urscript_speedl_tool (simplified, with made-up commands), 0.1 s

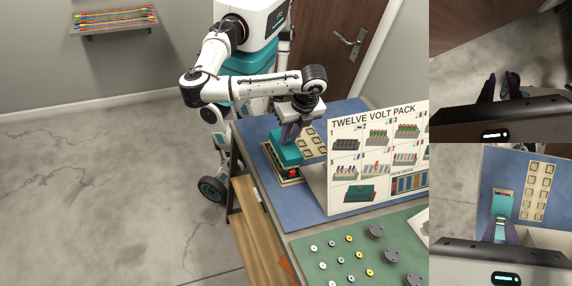R 235 682 629, -4 99 14, 97 0 26, 21. L 389 1302 1386, 0 100 0, 4 0 -100, 30. Base. Camera 1672, 0 74 67, 100 0 0

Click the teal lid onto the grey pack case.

right: speedl(in_tool([-0.002, -0.002, 0.013, 0.00, 0.00, 0.00]), a=5)
right: rq_move(255)
left: speedl(in_tool([0.000, 0.000, 0.000, 0.00, 0.00, 0.00]), a=5)
left: rq_move(196)
set_base([0.000, 0.000, 0.00])
